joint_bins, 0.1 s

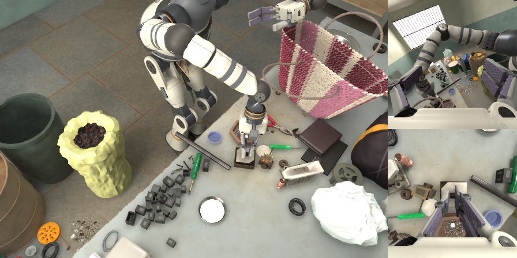R joints 153 21 27 85 -62 -58 -85, 536 -279 62, 18 -25 -95, -83 -56 -1, 11. L joints 140 43 75 101 15 -54 71, 351 -25 337, -33 -94 -7, -87 33 -37, 120. Torso joints 378. Camera 756 -812 975, -37 43 -82, 75 66 1

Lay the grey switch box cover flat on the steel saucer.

136 145 124 140 113 138 120 17 127 128 128 128 128 128 128 255 129
